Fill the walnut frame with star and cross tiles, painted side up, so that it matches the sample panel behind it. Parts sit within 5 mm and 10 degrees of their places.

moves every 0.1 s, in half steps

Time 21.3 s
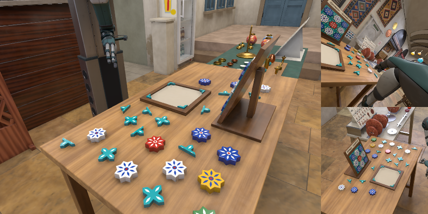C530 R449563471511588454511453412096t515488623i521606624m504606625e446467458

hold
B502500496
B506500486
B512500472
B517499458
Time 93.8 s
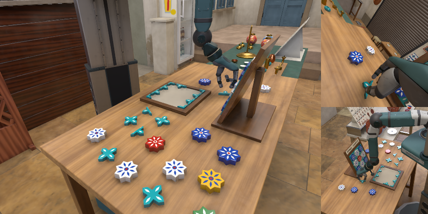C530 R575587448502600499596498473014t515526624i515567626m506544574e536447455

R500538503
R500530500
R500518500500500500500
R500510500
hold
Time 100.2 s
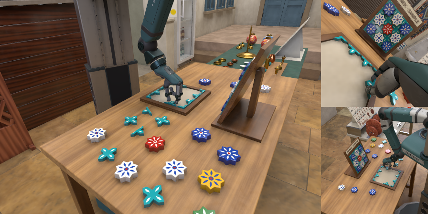C530 R514590424498600494577498437012t515526625i515563626m507544570e515456419

R483466493502508499500t500499500i500505500
R464460484503518498500t500501500m500500502
R436464472504532495500m500500502
R411470463505546494500t500501500
R401482458505552494500
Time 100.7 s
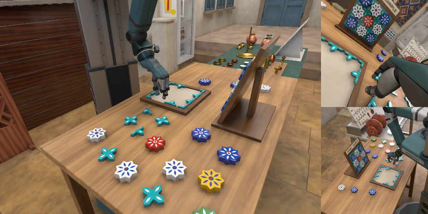C530 R502580419500600498561498421015t515525625i515568626m507544573e504449409

R401494458504552492500m500500501
R421506469502540496500
R445512478500528497500
R471510487
R488504494500506500500
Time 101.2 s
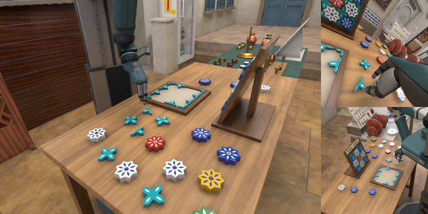C530 R485581412504600499533498406015t515526625i515568626m507544574e486452399

hold
hold
R498500501
hold
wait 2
R504514502500498500500
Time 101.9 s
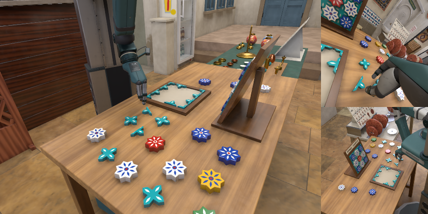C530 R484581412504600500532498405015t515526625i515568626m507544574e485452399

R507530503500496500500
R507540503
R505542504500498500500
R504538502
R500530500
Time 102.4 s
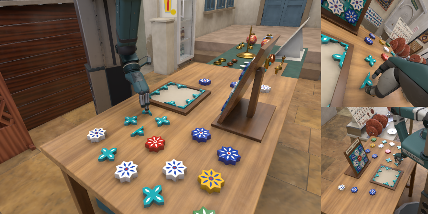C530 R486592413504600500534498406015t515526625i515568626m507544574e486461400

R500518500
R500510500
hold
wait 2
R500500500t500506500i500493500
hold
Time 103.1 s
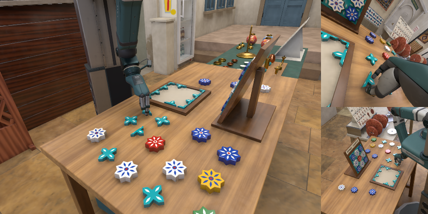C530 R486594413504600500534498406014t515527625i515567626m507544574e486463400

Rt500506500i500493500
Rt500505500i501492500
Rt500505500i501494500
Rt500504499i501494498m500500499
R498500501503512493500m500500498
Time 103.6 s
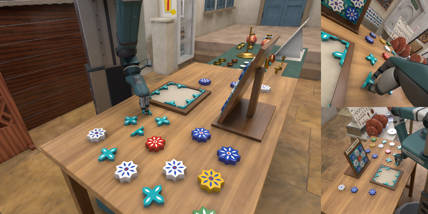C530 R486594413504600500534498406005t515532625i515561627m507544574e486463400

R496502501506532478500m500500497
R493502500507546468500i501497499m500500497
R491502501506550464500
R493494500502538472500
R497480500499518486500
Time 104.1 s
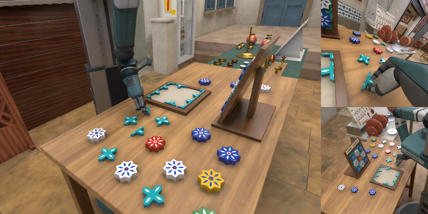C530 R485593413529596499499499400006t515531625i516560626m507544571e483468400

R505466504499502496500
R515460511500492500500
R530462525500482503500
R547468538500474503500t502504499i500496499m500500499
R562476549500466503500
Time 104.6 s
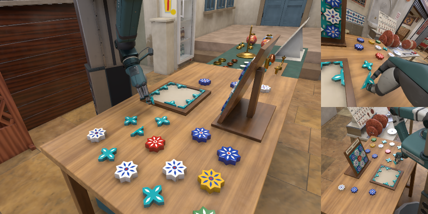C530 R491584418530596501509498400006t515531625i516560626m507544570e491461402

R574488558500460503500
R580498563498456501500
R581500565500456503500
R582500566500456503500
R582500566498456501500
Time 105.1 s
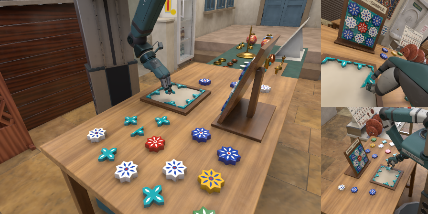C530 R511582434524596511547498412006t516532625i516560626m507544570e516458420

R582500566498458501500
R582498566500460503500
R577504565500464503500
R569516559498468501500
R555520549500476500500
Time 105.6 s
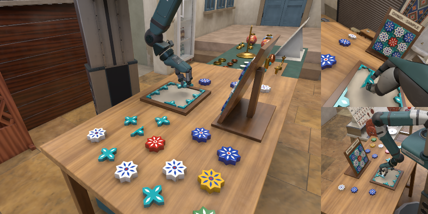C530 R531584450517597517574498433006t516532625i516560626m507544570e531454442

R540518535500482500500
R524510520500490500500
R511504509
hold
hold
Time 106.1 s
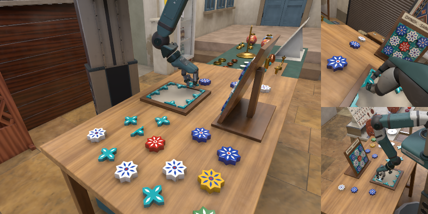C530 R537587455516597518580498440006t516532625i516560626m507544570e534455449

hold
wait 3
R500508500497496502500
R499516498495492504500t499504499
R500518497495494504500
R502516499497496502500
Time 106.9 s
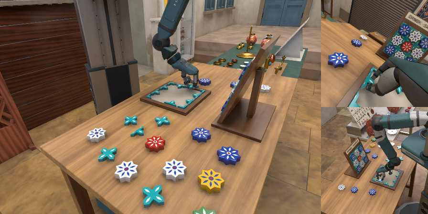C530 R537589455513598516582498443006t515532625i516560626m507544570e534457449

R500514500
R500510500
R501504502
R502502503500498500500
hold
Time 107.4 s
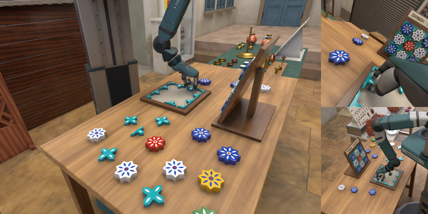C530 R537592455513598516583498444006t515532625i516560626m507544570e534458450

hold
hold
hold
hold
Rt500502499i500498499
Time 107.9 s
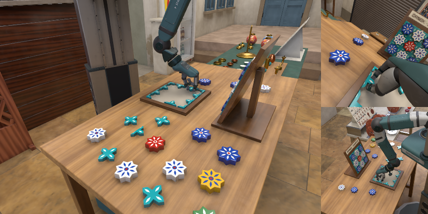C530 R537592455513598516583498444006t515532625i516560626m507544570e534458450

R500498500t500499500i500499500
R500496500t500498500i500502500
R498492501t500496500i500504500
R498482501t500493500i500509500m500500501
R499472498t500495500i499507500m500500502
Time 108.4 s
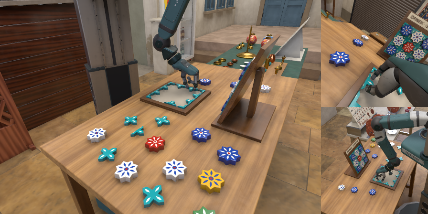C530 R537589455513598516583498444014t515526625i515566626m507544570e534457450

R495466489499502498500t500498500
R485462476496506498500i500500499m499500502
R471464457493512497500m499500502
R458468439492518496500
R449482426489522495500m500500502
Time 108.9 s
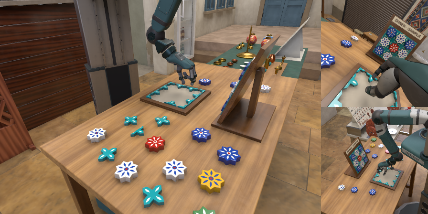C530 R530580445517598509577493436015t515525625i516567625m506544573e530450440

R445494417488524497500
R441502412486526498500
R440502410485528496500
R441500412485528496500
R440500413486526498500
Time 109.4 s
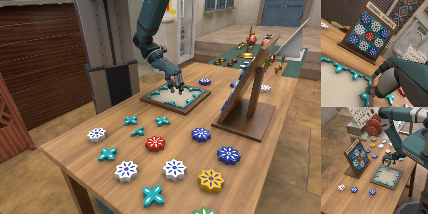C530 R516580421520598493559482421015t515525625i515568625m506544574e515454419

R440500413486526501500
R440500410486526501500
R440502410486526501500
R441502412486524501500
R441500412486522501500
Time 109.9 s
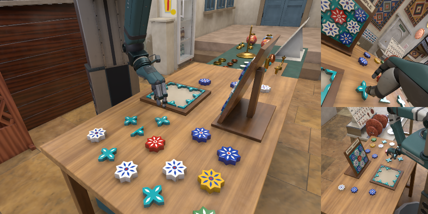C530 R501580398517596477540472413015t515525625i515568625m506544574e495456404

R442500413486522501500
R445500421487518502500
R452500431488516504500
R464502447491512501500
R475506466494508502500
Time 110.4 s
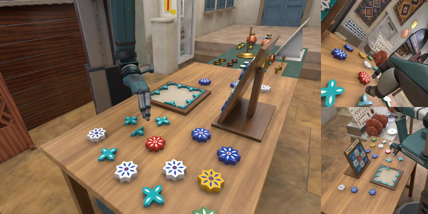C530 R489580379512593465528463411015t515525625i515568625m506544574e480457397

R487504485
hold
hold
R499500498
hold
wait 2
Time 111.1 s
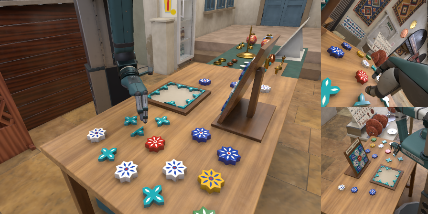C530 R488581378511593464527463411015t515525625i515568625m506544574e478458397

R504510502
R506522501
R506534501500498500500
R504538502
R501536502
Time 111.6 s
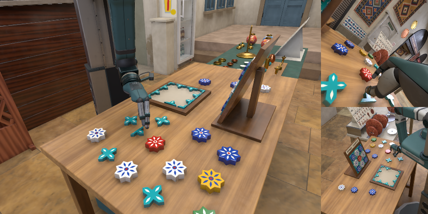C530 R489587378511593464528463412015t515525625i515568625m506544574e479464398

R500530500
R496520501500502500500
R491510501
R490504503500502500500
R489500505500502500500
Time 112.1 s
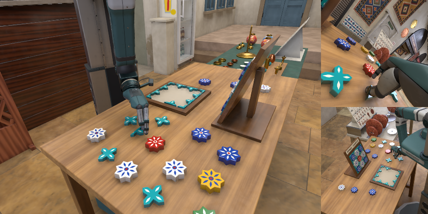C530 R488592378511593464527463411015t515525625i515568625m506544574e478468398

R485500511500504500500
R481500511500504500500
R475500510500506500500
R470500509500508500500
R470500507500508500500
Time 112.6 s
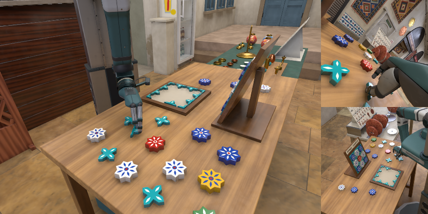C530 R483592381509593464523463410015t515525625i515568625m506544574e474470398

R474500502500508500500
R482500498
R487500499500504500500
R494494502
R501486504500500500500
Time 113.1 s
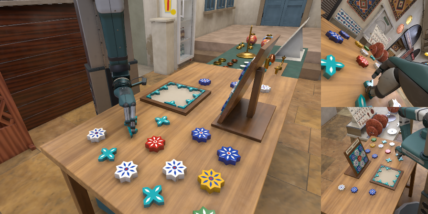C530 R478591381508593463519463409015t515525625i515568625m506544574e471470397

R502476503
R502468499501498502500
R500462497508498504500
R501460494519498506500
R501466492533496511500
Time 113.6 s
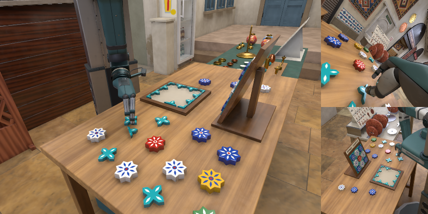C530 R478583381506595470521469407015t515525625i515568625m506544574e471458395

R500476490543494516500
R500492493539494514500
R499504496527496510500
R500506497514498505500
hold
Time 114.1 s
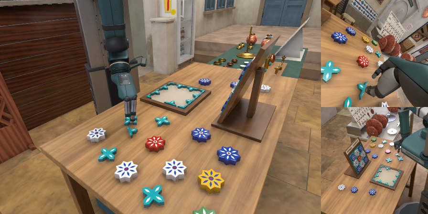C530 R478581381497600496526497404015t515525625i515568625m506544574e471442395

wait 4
R500500500501500502500
hold
R500498500500500500500
hold
R500502500500498500500t501501499i500501500
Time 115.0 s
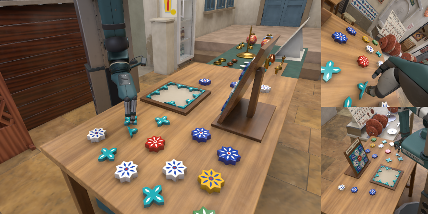C530 R478581381496600497526498404015t515525625i515568625m506544574e471442395

R502516503498494504500t500501500i499500501
R505532506497488507500
R505540506497490507500i500499500
R504542502498494504500
R501536502
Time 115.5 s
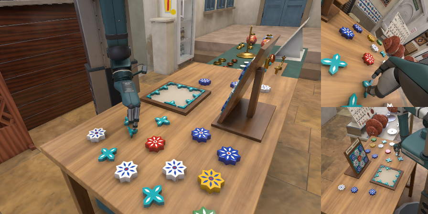C530 R478588382493600495533498406015t515526625i515568626m506544574e473450395

R501530502
R500520500
R500510500
hold
R500500500
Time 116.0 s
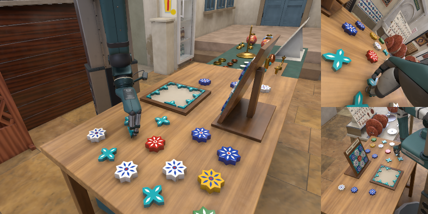C530 R479594382492600495533498406014t515526625i516567625m506544574e473455395

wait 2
Rt500506500i500496500
R500500500
Ri500496500
Rt500505500i500495500
Rt500505500i500495500
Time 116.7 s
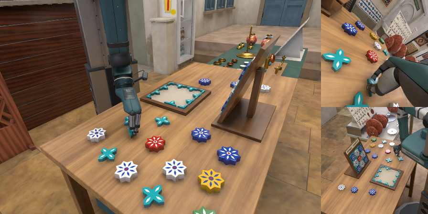C530 R479594382492600495533498406006t515532625i516563625m506544574e473455395

Rt500503500i500497500
Rt500503499i500497499m500499499
Rm500500497
R500494500
R500478500m500500497
R503466508501498502500
